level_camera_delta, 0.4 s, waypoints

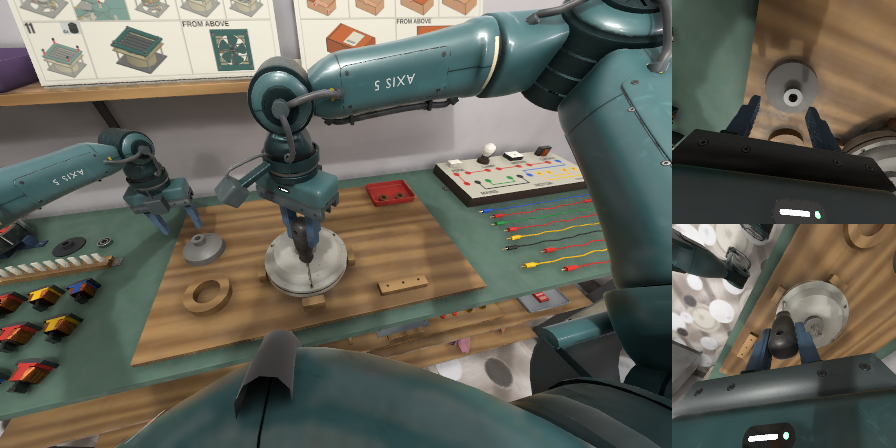R -55 276 257, 0 100 0, -87 0 50, 31. L -388 398 399, 0 100 1, 95 0 30, 64. Base. Camera 518, 0 70 71, 100 0 0

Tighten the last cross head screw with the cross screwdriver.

R500491500500486500491 L500500500
